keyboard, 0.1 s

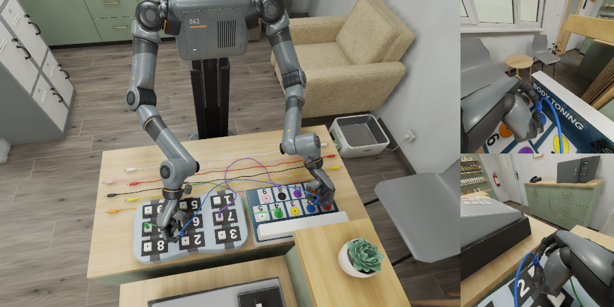R -136 836 216, 49 75 -44, -76 12 -64, 0, tips 15 34 107, 25 57 110, 6 45 63, -14 43 55. L 329 842 334, -29 75 -60, -95 -13 29, 0, tips 16 -34 107, 25 -57 109, 6 -45 63, -14 -43 56. Base. Camera 945, 2 84 54, 100 -3 0

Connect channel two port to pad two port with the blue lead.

R> d2 f2 s2 L> a1 f2 s1 x1
